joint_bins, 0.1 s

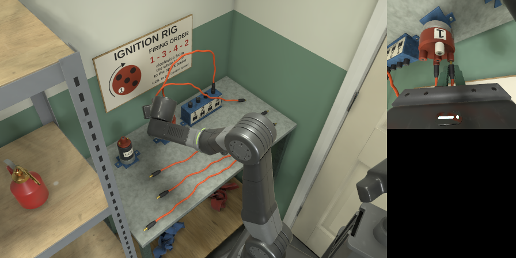R joints 3 24 87 -41 37 62, 648 -166 153, 56 -42 -71, 61 79 1, 14. Torso joints 257. Camera 3 534 1099, 37 -56 -74, -83 -56 1

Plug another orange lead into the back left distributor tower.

128 129 130 126 126 130 3 128
